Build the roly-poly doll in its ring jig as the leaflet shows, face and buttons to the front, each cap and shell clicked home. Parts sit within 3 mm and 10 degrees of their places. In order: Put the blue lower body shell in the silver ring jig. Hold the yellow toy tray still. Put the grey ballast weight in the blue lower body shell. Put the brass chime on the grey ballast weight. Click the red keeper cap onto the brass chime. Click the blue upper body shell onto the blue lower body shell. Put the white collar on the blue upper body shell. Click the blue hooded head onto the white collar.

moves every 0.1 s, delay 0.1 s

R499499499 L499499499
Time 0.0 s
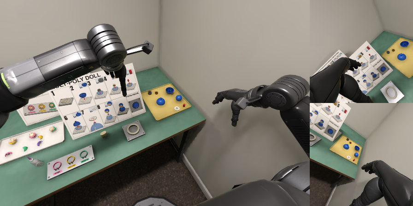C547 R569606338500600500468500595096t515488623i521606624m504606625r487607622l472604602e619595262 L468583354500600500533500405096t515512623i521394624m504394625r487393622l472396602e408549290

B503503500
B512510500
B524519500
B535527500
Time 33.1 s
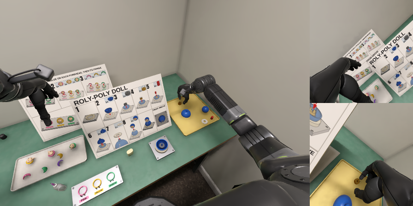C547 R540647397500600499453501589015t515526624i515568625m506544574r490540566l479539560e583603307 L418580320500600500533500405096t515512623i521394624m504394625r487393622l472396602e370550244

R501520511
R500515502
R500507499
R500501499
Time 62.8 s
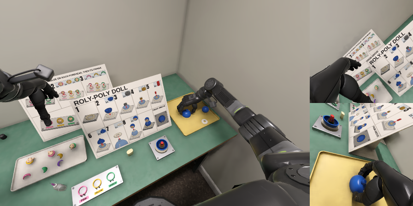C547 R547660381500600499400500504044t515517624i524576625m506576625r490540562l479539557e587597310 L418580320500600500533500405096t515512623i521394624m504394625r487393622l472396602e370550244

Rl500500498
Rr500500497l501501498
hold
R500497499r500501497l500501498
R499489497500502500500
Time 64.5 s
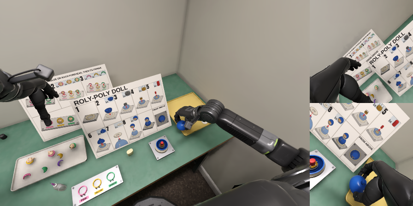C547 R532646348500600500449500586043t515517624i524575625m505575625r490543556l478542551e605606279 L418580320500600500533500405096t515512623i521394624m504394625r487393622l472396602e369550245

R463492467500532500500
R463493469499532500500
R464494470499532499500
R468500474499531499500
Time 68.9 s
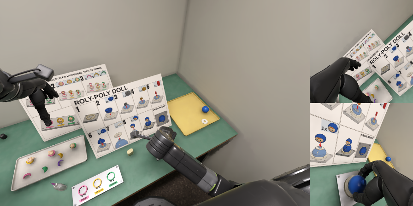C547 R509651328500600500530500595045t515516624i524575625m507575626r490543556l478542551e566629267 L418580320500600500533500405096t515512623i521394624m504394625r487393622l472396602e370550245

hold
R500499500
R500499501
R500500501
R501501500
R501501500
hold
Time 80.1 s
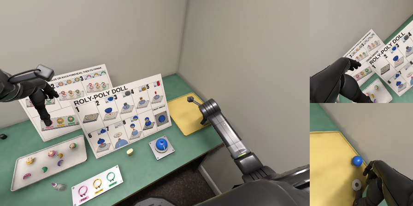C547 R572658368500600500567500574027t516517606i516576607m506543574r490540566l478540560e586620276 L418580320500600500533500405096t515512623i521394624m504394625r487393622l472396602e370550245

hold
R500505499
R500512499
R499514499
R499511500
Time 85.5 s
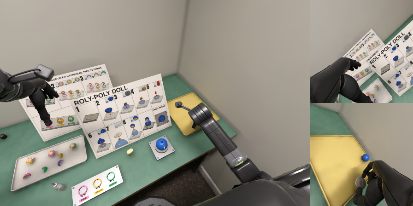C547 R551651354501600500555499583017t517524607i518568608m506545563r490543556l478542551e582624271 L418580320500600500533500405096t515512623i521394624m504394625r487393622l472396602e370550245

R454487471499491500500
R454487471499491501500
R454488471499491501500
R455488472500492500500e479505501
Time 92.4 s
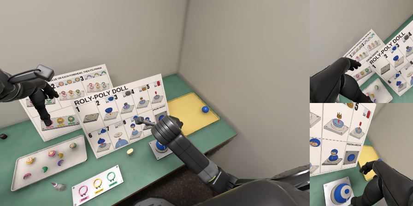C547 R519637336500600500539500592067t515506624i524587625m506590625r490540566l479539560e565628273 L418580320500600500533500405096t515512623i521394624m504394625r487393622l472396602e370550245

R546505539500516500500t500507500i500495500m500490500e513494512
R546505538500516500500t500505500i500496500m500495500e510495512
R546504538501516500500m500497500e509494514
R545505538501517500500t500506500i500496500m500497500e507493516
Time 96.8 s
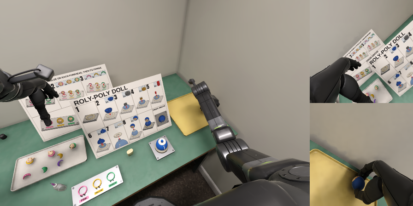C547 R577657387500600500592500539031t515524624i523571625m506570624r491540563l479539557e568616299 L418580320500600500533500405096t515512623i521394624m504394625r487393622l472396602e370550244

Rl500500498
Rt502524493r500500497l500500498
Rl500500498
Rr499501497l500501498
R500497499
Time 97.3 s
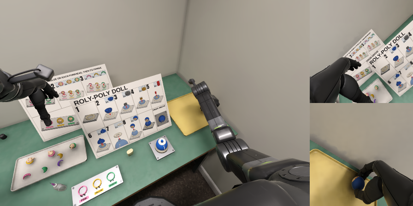C547 R577657387500600500592500539031t515524624i524570625m506570625r491540559l479539553e568616299 L418580320500600500533500405096t515512623i521394624m504394625r487393622l472396602e370550244

R499489498500497500500
R497480496500493500500r500501499l500501499
R493478493500483500500
R490481490500474500500
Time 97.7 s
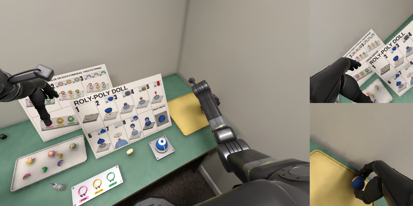C547 R576652386500600500590500544031t515524624i524570625m506570625r490541557l478541552e571616297 L418580320500600500533500405096t515512623i521394624m504394625r487393622l472396602e370550244

R485486486500469500500r500501499l500501499
R482489483500468500500e527503476
R479492481500467501500
R479492481500467501500
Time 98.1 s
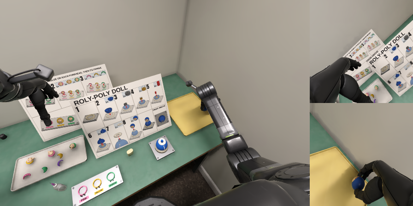C547 R570648381500600500568500573031t515524624i524570625m506570625r490542556l478542551e578618290 L418580320500600500533500405096t515512623i521394624m504394625r487393622l472396602e370550245

R478493481500467501500
R478494481500467500500
R479494480500467500500
R479494480500467500500
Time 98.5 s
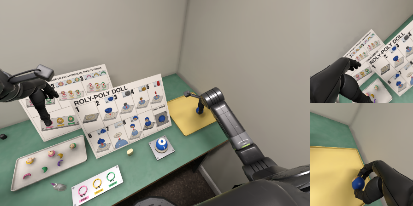C547 R561645373501600500523500597031t515524624i524570625m506570625r490542556l478542551e591616280 L418580320500600500533500405096t515512623i521394624m504394625r487393622l472396602e370550245

R479494481500467501500
R478494481499468501500
R478493482499468501500
R478493481500467501500
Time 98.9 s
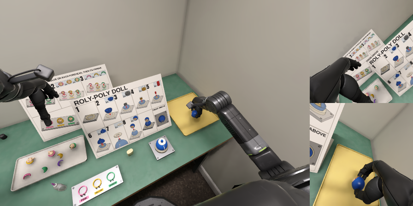C547 R552643365501600500479500598031t515524624i524570625m506570625r490542556l478542551e600611278 L418580320500600500533500405096t515512623i521394624m504394625r487393622l472396602e369550245

R479494481500467501500
R479494481500467500500
R478494482500467500500
R478494482500467501500
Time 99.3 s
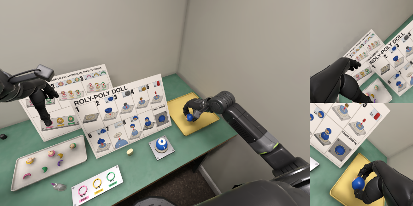C547 R543641358501600500438500578031t515524624i524570625m506570625r490542556l478542551e606605280 L418580320500600500533500405096t515512623i521394624m504394625r487393622l472396602e369550245

R478494481499467501500
R478493482499467501500t504524493r500501500
R479493482499468500500
R479494482500468500500
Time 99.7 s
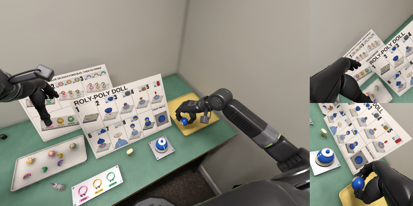C547 R536639351500600500412500548031t515524624i524570625m506570625r490542556l478542551e608602284 L418580320500600500533500405096t515512623i521394624m504394625r487393622l472396602e369550245

R478494481500467500500
R478494481500467501500
R478493481499467501500
R478493481499468500500
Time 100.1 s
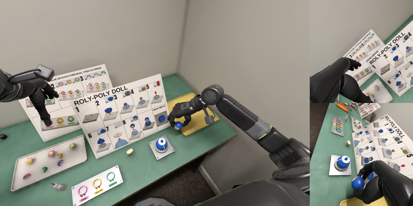C547 R527637344500600500400500505031t516524624i524570625m506569625r490543556l478542551e604601291 L418580320500600500533500405096t515512623i521394624m504394625r487393622l472396602e369550245

R478493481500468500500
R478494481500468500500
R478494481500467500500
R477494480500467500500t501524493
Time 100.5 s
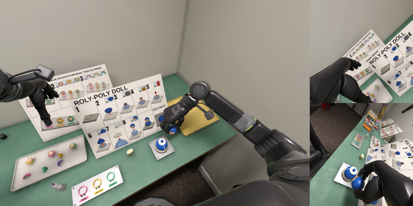C547 R518634335500600500410500456031t516524624i524570625m506569625r490543556l478542551e593602301 L418580320500600500533500405096t515512623i521394624m504394625r487393622l472396602e370550245

R478497481500467500500
R481500483500469500500
R487505488500473500500
R493509492500479500500e485495513
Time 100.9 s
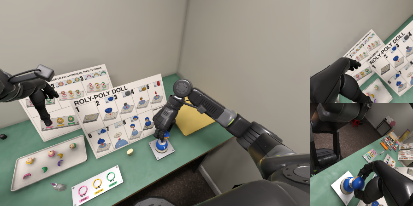C547 R510634328500600501438501422031t515524624i524570625m506569625r490543556l478542551e582603308 L418580320500600500533500405096t515512623i521394624m504394625r487393622l472396602e370550245

R498507496499488500500e494494509
R500502499
R501500499500499500500
hold
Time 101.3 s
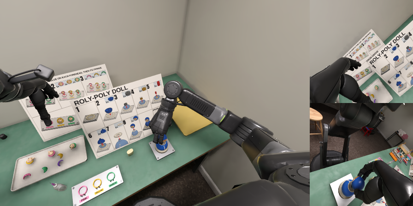C547 R508636327500600500450500413031t515524624i524570625m506569625r490543556l478542551e580601310 L418580320500600500533500405096t515512623i521394624m504394625r487393622l472396602e370550244

R500499499
R499499499500499500500
R498500499500497500500
R498501499500496500500
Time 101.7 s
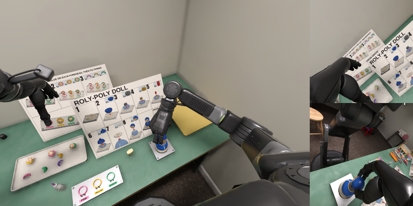C547 R508636327500600500452500413031t515524624i524570625m506569625r490543556l478542551e580601311 L418580320500600500533500405096t515512623i521394624m504394625r487393622l472396602e370550245

R499503500
R500504500
R501505499
R501504499
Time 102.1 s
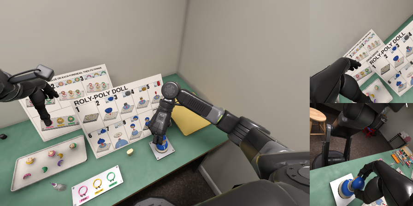C547 R508638327501600500454500411031t515524624i524570625m506569625r490543556l478542551e579601311 L418580320500600500533500405096t515512623i521394624m504394625r487393622l472396602e370550245

R501505499
R501499499
hold
hold
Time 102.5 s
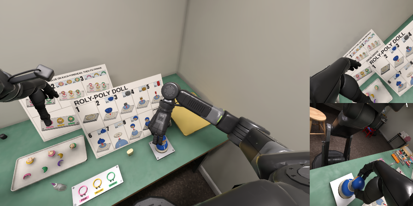C547 R508638327501600500454500411031t515524624i524570625m506569625r490543556l478542551e579602311 L418580320500600500533500405096t515512623i521394624m504394625r487393622l472396602e370550245

hold
hold
hold
R501496499
R501493499
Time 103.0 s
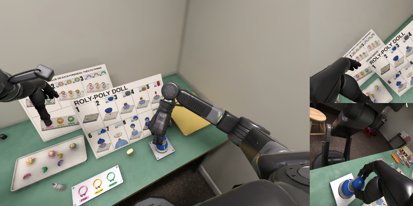C547 R508638327501600500454500411031t515524624i524570625m506569625r490543556l478542551e579601311 L418580320500600500533500405096t515512623i521394624m504394625r487393622l472396602e370550245

R501493499
hold
hold
hold
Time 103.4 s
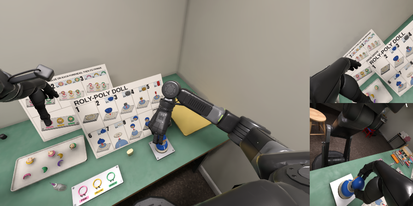C547 R508636327500600500454500411031t515524624i524570625m506569625r490543556l478542551e579601311 L418580320500600500533500405096t515512623i521394624m504394625r487393622l472396602e370550245

R501499500
R501500500500498500500e501496503
R501501500e503494504
R501503500500498500500e504494504
R501504499e503496502
R501504499
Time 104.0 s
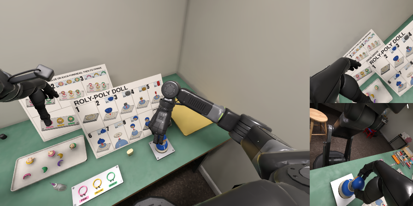C547 R508637327501600500456500410031t515524624i524570625m506569625r490543556l478542551e580599313 L418580320500600500533500405096t515512623i521394624m504394625r487393622l472396602e370550244

R501504499
R500505499
R500506499t504524493i498486496
R500506499
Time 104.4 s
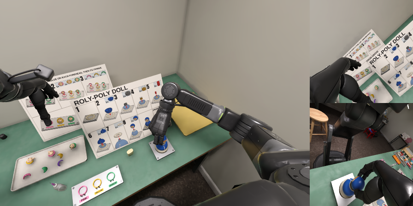C547 R508639328500600500456500410031t515524624i524570625m506569625r490543556l478542551e580599312 L418580320500600500533500405096t515512623i521394624m504394625r487393622l472396602e370550245

R501498499
hold
hold
hold
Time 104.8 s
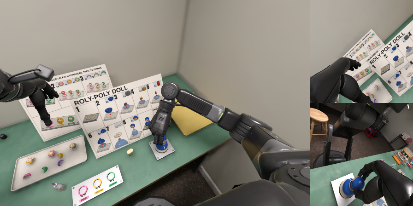C547 R508639328501600500456500410031t516524624i524570625m506569625r490543556l478542551e580599313 L418580320500600500533500405096t515512623i521394624m504394625r487393622l472396602e370550245

hold
hold
R500496498
R500492497t501524493m500491497
R500492498
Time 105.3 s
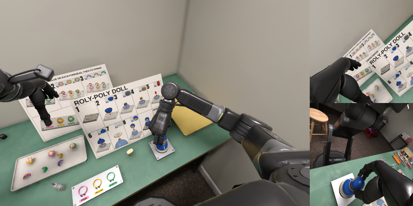C547 R508638327501600500456500410031t516524624i524570625m506569625r490543556l478542551e580599313 L418580320500600500533500405096t515512623i521394624m504394625r487393622l472396602e370550245

hold
hold
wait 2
R499500499500498500500
R499501499
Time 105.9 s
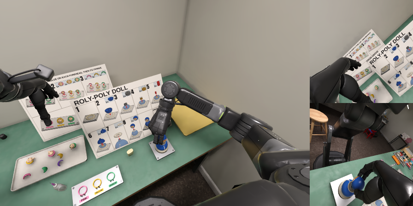C547 R508637327500600500456500410031t515524624i524570625m506569625r490543556l478542551e580598313 L418580320500600500533500405096t515512623i521394624m504394625r487393622l472396602e370550245

R499503499
R500504499
R500504499
R501504499
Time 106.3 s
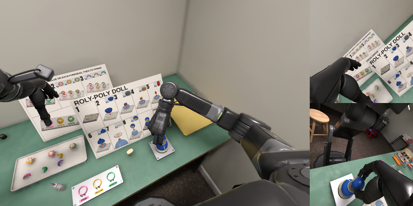C547 R507638327501600500458500409031t515524624i524570625m506569625r490543556l478542551e579599313 L418580320500600500533500405096t515512623i521394624m504394625r487393622l472396602e370550245

R501505498
R501499499
hold
hold
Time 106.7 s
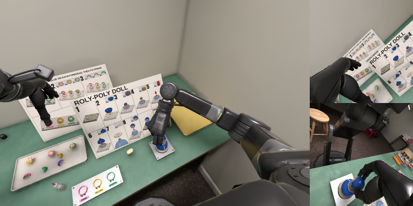C547 R507638327501600500458500409031t515524624i524570625m506569625r490543556l478542551e579599313 L418580320500600500533500405096t515512623i521394624m504394625r487393622l472396602e370550245

hold
hold
hold
R501497498
R501494498
